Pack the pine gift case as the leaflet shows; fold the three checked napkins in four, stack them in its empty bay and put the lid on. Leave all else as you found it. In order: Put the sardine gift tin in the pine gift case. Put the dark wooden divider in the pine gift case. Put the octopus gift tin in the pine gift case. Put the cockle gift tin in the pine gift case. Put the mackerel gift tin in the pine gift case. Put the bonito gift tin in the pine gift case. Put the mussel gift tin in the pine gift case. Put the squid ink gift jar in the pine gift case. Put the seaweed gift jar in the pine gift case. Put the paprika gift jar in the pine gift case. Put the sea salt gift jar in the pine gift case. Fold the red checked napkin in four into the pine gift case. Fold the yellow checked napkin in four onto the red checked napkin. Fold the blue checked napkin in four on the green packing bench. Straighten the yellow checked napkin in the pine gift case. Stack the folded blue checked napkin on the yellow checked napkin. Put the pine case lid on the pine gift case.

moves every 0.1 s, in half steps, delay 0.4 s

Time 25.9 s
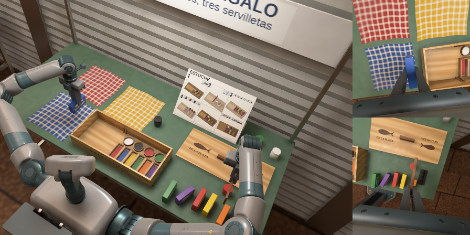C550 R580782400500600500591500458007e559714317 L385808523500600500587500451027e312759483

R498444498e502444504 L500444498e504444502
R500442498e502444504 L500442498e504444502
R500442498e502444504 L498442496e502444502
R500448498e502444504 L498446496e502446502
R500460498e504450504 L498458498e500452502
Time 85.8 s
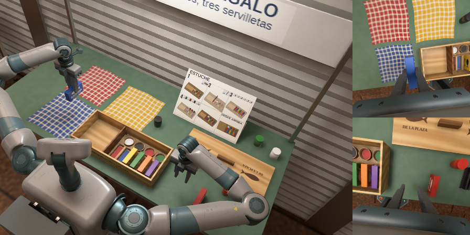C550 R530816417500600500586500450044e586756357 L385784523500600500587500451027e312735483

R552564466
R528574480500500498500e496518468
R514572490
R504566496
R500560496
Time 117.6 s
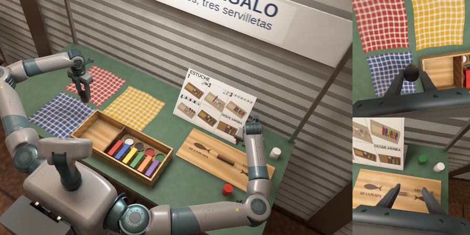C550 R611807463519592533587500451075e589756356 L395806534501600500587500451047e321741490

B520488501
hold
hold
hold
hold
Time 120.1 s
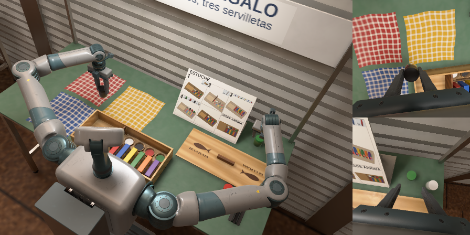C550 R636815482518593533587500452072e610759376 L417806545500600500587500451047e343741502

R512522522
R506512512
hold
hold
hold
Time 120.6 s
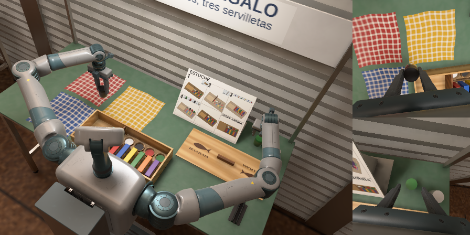C550 R641827493517593532587501452072e606764388 L417806545500600500587500451047e343741502

R500506500
R502514504
R504528508
R508536512e488514526
R510542514500502498500
R510544512
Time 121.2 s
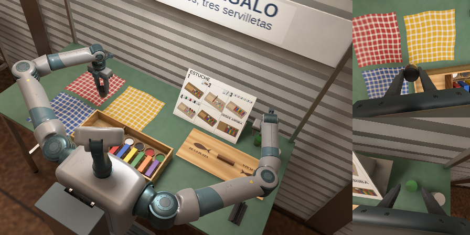C550 R642829495518593533587500451072e605765390 L417806545500600500587500451047e343741502

R508538512
R504530508
hold
hold
R500500498
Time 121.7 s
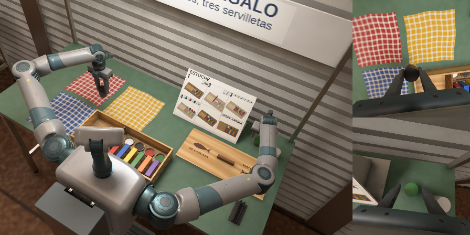C550 R643836497518593532587500451072e603768394 L417806545500600500587500451047e343741502

hold
R500498498500500500494
hold
R498498498500500500494
hold
R498498498502500500494
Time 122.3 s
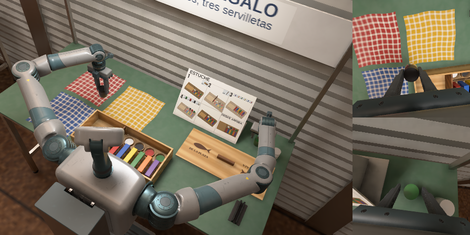C550 R644840498519593532587500451072e602770396 L417806545500600500587500451047e343741502

hold
R500498498500500500494
hold
R500498498500500500494
hold
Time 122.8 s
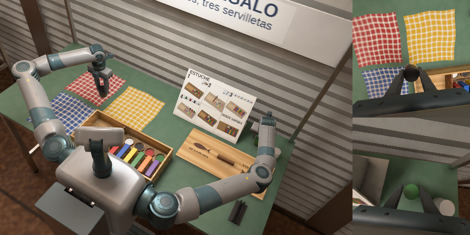C550 R644840499519593532587500451054e602770396 L417806545500600500587500451047e343741502

hold
hold
R498498496500500500494
hold
hold
hold
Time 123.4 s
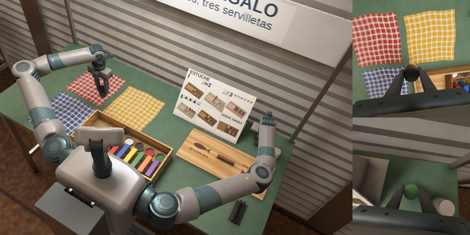C550 R644840499519593533587500451047e602770396 L417806545500600500587500451047e343741502

hold
hold
R500498496
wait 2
R498488494
R496476492
R494454490
R490434486
R484412482
R478398476e512452474
R462396466e516448466
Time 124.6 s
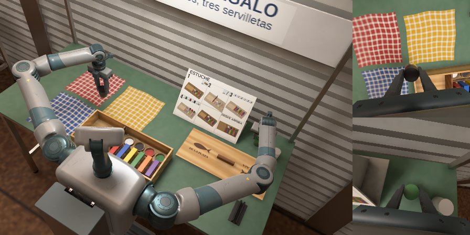C550 R644839498519593532587500451047e603770395 L417806545500600500587500451047e343741502

R442406456
R418430448
R402456444
R392476440
R388486438
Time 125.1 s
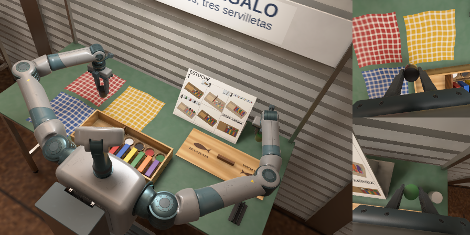C550 R639820494519592533587500451047e606762389 L417806545500600500587500451047e343741502

R386488440
R386488440e508494460
R382490444e504490470
R382492446
R378494452
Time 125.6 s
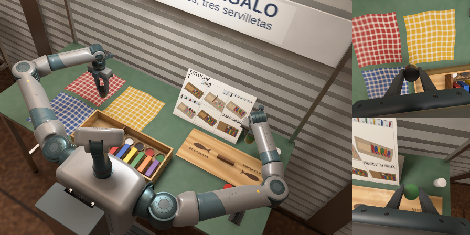C550 R620812482520592533587499450047e610758376 L417806545500600500587500451047e343741502

R378494456
R376494464
R374496468
R372496474
R372498478e490494558
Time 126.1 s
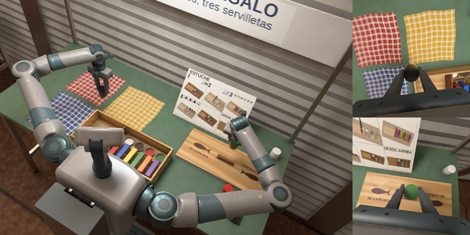C550 R596811471520592533587499450047e611756369 L417806545500600500587500451047e343741502

R372500486e484488574
R372500490
R372502494
R372502496
R372502496
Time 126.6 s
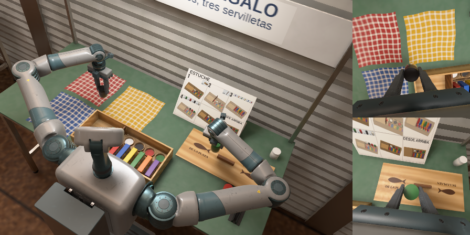C550 R573810466519592533587500450047e610756375 L417806545500600500587500451047e343741502

R372502496
R372502496
R372502498
R372502498e424494622
R374502498e416470616
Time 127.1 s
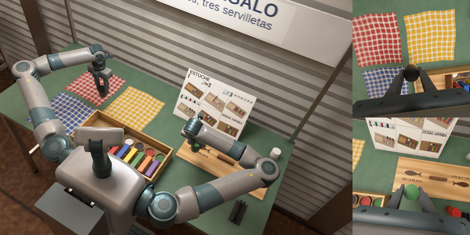C550 R547811465519592533587500450047e604754394 L417806545500600500587500451047e343741502

R380502496e412454606
R388502496e410460596
R408510496e426484576
R432520496
R462526496
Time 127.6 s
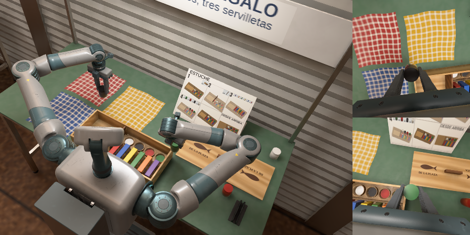C550 R519812465519593533587499450047e589752419 L417806545500600500587500451047e343741502

R482526496
R494518496
hold
hold
hold
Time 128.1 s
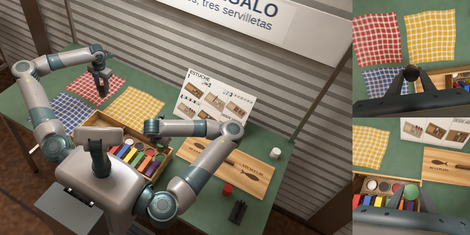C550 R503815464519593533587500451047e574748435 L417806545500600500587500451047e343741502

hold
hold
R504498498
hold
hold
hold
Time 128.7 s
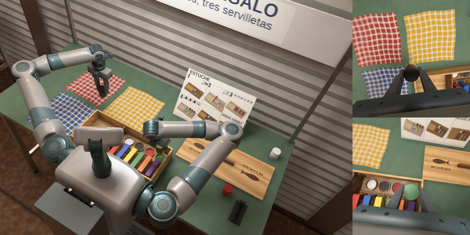C550 R502817464519593533587500451047e574750435 L417806545500600500587500451047e343741502

hold
R502508498
R504518498
R506530498
R506538498
R504546498
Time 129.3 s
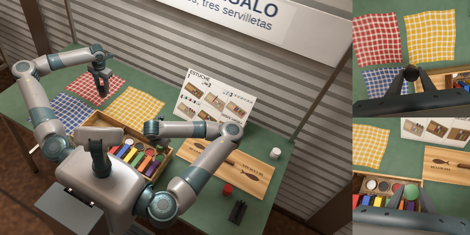C550 R503817464519593533587500451047e574751435 L417806545500600500587500451047e343741502

R502552498
R500552498
R500548496
R500538496
R500530496
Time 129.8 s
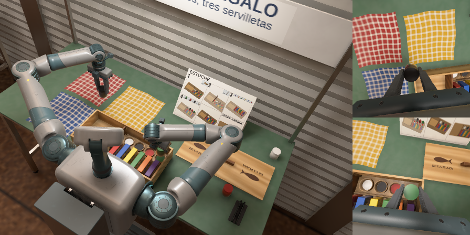C550 R504824465519593533587500451047e575756435 L417806545500600500587500451047e343741502

R500526496
R500524498
R500524498
R500520498
hold
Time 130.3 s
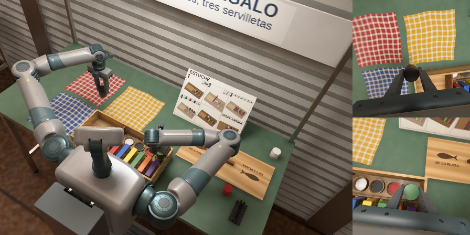C550 R503834465519593533587500451047e575763435 L417806545500600500587500451047e343741502

hold
hold
R500510496
R500506496e504500496
R500502496
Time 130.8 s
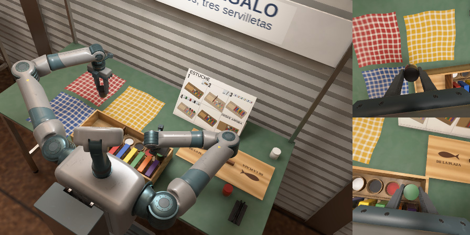C550 R504836465520593532587499451047e574766435 L417806545500600500587500451047e343741502

R500500496
hold
R500500498502500502510
R500500498502500502505
hold
hold
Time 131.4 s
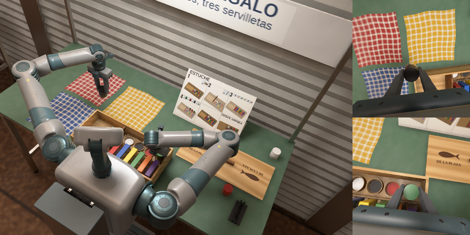C550 R504836465519593532587499451047e574765435 L417806545500600500587500451047e344741502

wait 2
R502490496
R502480496
R502458496
R500442496
R500430496
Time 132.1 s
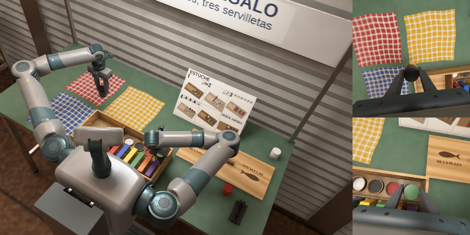C550 R503836465519593533587500451052e575765435 L417806545500600500587500451047e343741502

R498426498
R500424498
R502424496500500500520
R512430490498500500500
R528440482496500500500
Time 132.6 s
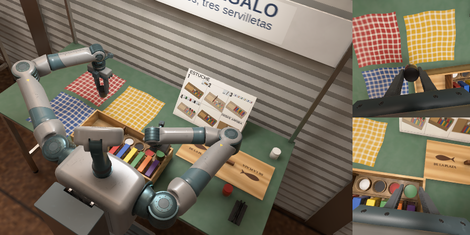C550 R504827464518593533587500451052e575760435 L417806545500600500587500451047e343741502

R554460468494500502500e556468442
R580480454492500506500
R598496442490500506500
R608504438488500508500
R610506434486500506500
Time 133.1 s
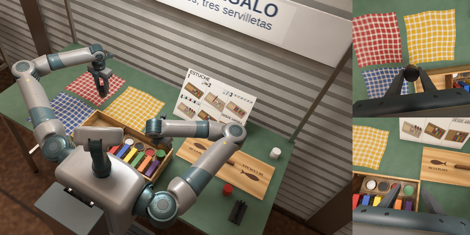C550 R506813463518593532587500451072e577749433 L417806545500600500587500451047e343741502

R610506436486500508500
R610504434486500506500
R610504436488500506500
R610504436488500506500
R610504434488500508500
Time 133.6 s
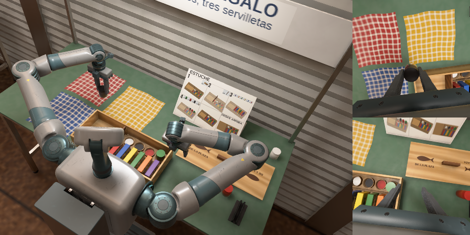C550 R526812452514596525587500451072e595749411 L417806545500600500587500451047e343741502

R612504434488500506500e532508350
R612504434488502506500
R610504436488502506500
R610504436488502506500
R610504436488500506500
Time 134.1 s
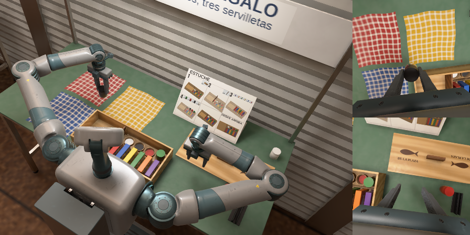C550 R546813441509598517587500452072e609752380 L417806545500600500587500451047e343741502

R610506436486500506500
R604508440488500506500
R594516444488500506500
R572532456
R548548470494500502500
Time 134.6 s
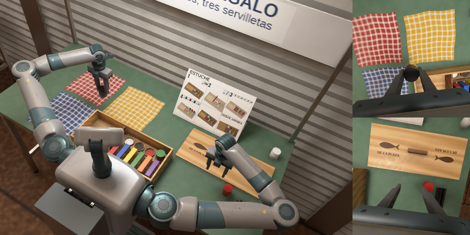C550 R572814427504600507587500451072e612754351 L417806545500600500587500451047e343741502

R524560484
R510564492
R502556496
R500542498
R500522498
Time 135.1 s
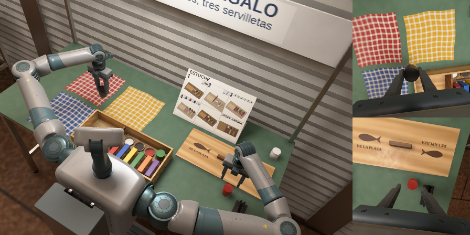C550 R587819419500600501587501451072e610757336 L417806545500600500587500451047e343741502

hold
hold
R498500500
hold
hold
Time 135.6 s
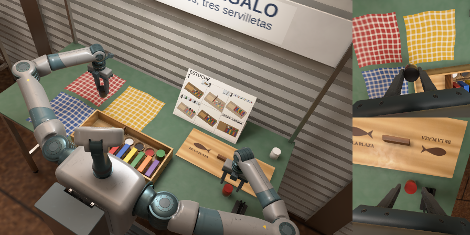C550 R589830418500600500587500451072e610760335 L417806545500600500587500451047e343741502

hold
hold
R498498498
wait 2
R498508498e502494504
R498518498
R496534496
R496544496
R496546496
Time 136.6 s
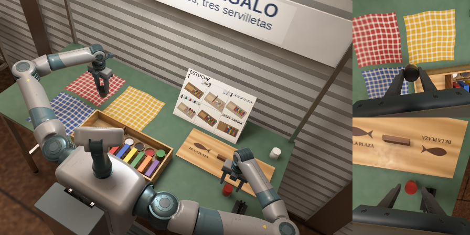C550 R589830418500600500587500451072e610760336 L417806545500600500587500451047e343741502

R498538496
R498522496
R498510496
hold
hold
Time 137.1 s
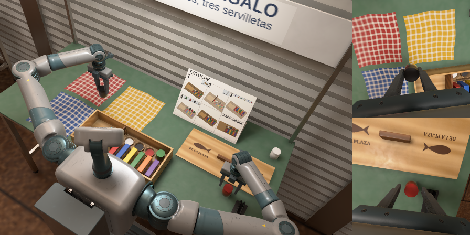C550 R588837418500600500587500451072e610761336 L417806545500600500587500451047e343741502

hold
R500498498500500500494
hold
R500498498500500500494
hold
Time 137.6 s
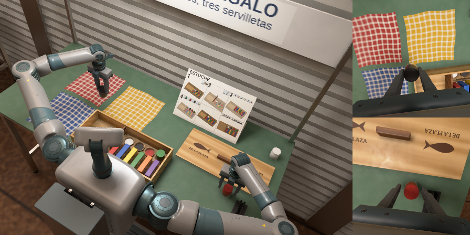C550 R588840418500600500587500451072e610762336 L417806545500600500587500451047e343741502

R498498498500500500494
hold
R498498498500500500494
hold
R500498500500500500494
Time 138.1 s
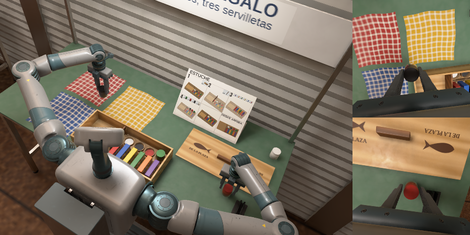C550 R588840418500600500587500451054e610762336 L417806545500600500587500451047e343741502

hold
R500498500500500500494
hold
hold
R498490498
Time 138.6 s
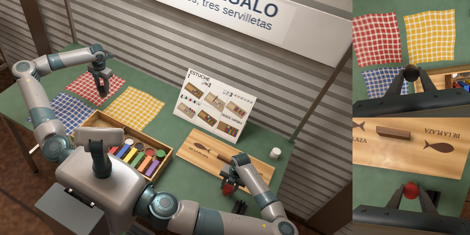C550 R588840417500600500587500451047e610762336 L417806545500600500587500451047e343741502

R498478498
R498458498
R498438498
R498414498
R496398500
R484392506
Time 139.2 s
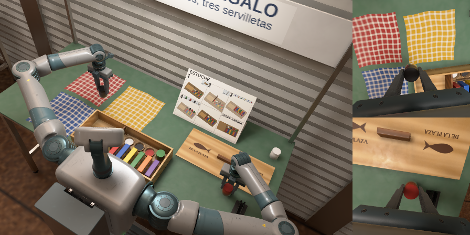C550 R588839418500600500587500451047e610762336 L417806545500600500587500451047e343741502

R466396516
R438422532e508468566
R414452546e510476590
R398478554e508480608
R392490558500500500500
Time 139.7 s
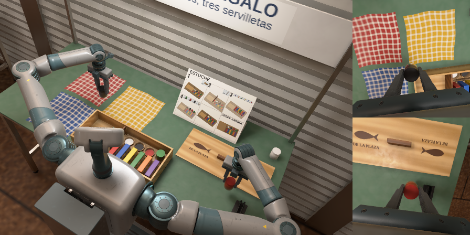C550 R588823418500600500587500451047e610758336 L417806545500600500587500451047e343741502

R390496558
R390498556
R390498556
R392498556
R392498558e472488632
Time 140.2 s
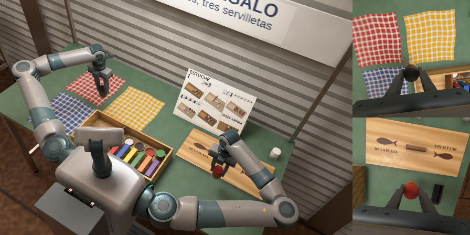C550 R569812428501600500587499451047e612753353 L417806545500600500587500451047e344741502

R390498558
R390496558
R390496558
R392496556
R392498556
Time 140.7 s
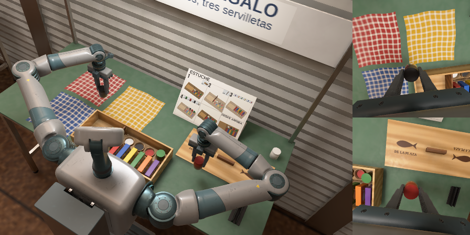C550 R547813440501600500587499451047e609751379 L417806545500600500587500451047e343741502

R392498556
R392498558
R392498556e418488608
R392498556
R392498556
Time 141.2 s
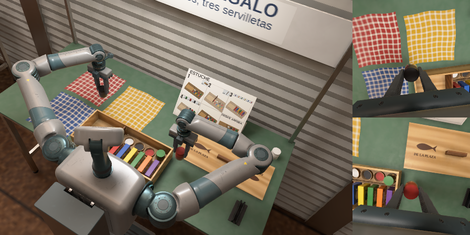C550 R524812452501600500587499451047e598749406 L417806545500600500587500451047e343741502

R396498554
R404500550
R418504542
R442518530
R466532516
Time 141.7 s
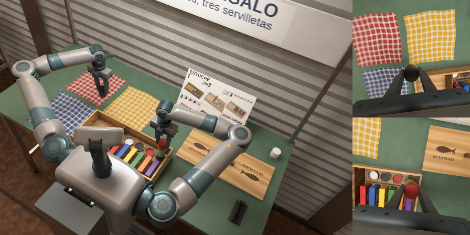C550 R502812464501600499587499451047e581747428 L417806545500600500587500451047e343741502

R486538506
R496534500
R500520498
hold
hold
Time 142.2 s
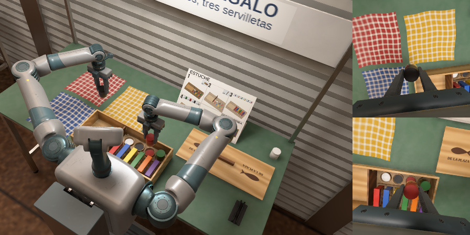C550 R488816472500600500587499451047e567748441 L417806545500600500587500451047e343741502

hold
hold
hold
hold
R502498496
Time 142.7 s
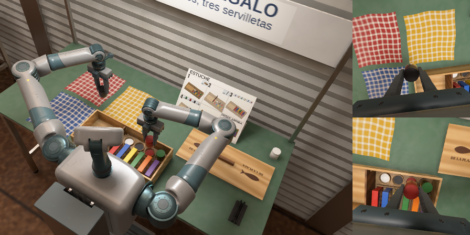C550 R488820472500600500587500451047e567751441 L417806545500600500587500451047e343741502

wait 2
R502504494
R502514494
R502526492
R500534494
R500542494
R500546496
R500544496
R500538496
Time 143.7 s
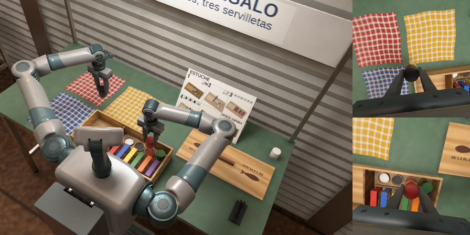C550 R488822471500600500587500451047e567753441 L417806545500600500587500451047e343741502

R500532496
R500526496
R502522498
R502522498
R502520498
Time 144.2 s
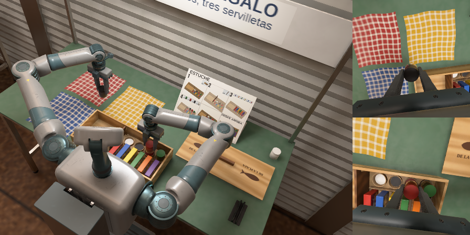C550 R488830471500600500587500451047e567759441 L417806545500600500587500451047e343741502

R500518496
R500510498
hold
hold
hold
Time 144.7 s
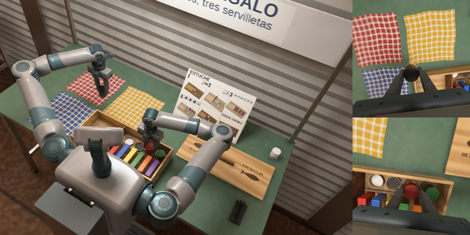C550 R488836471500600500587500451047e567763441 L417806545500600500587500451047e343741502

R502500496500500500510
R502500496500500500506
hold
R500498498
hold
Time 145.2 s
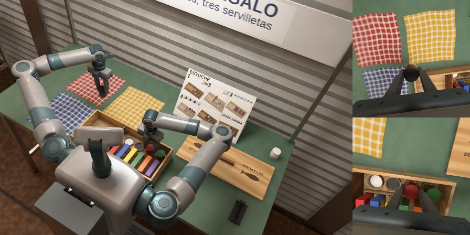C550 R488838471500600500587500451047e567764441 L417806545500600500587500451047e343741502

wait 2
R500488496
R500476496
R500458496
R500442498
R500432498e498450502 Le504498502
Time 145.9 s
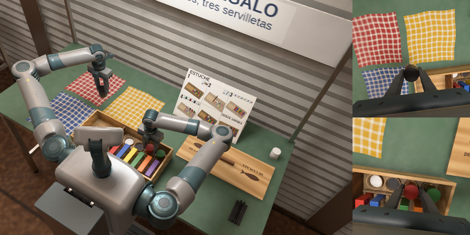C550 R488838471500600500587500451053e567764441 L417806545500600500587500451047e343741502

R500426498
R502424496
R504424496500500500519
R514428496
R530436496502500498500
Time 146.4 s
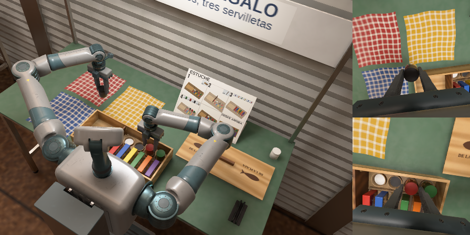C550 R488830471500600500587500451053e567759441 L417806545500600500587500451047e343741502

R560454492504500498500
R588472490506502496500
R612486488506502496500
R624492488506504496500
R628494488506504496500
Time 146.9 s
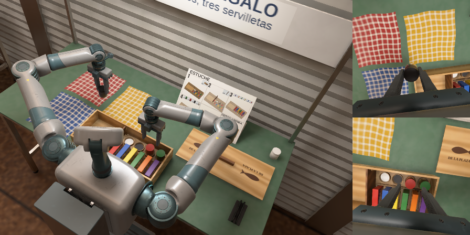C550 R489815471500600500587500451072e568748439 L417806545500600500587500451047e343741502

R628494488506504494500
R626494488506502494500
R628492488508502494500
R628492488508502494500e560498406
R630494488508504494500
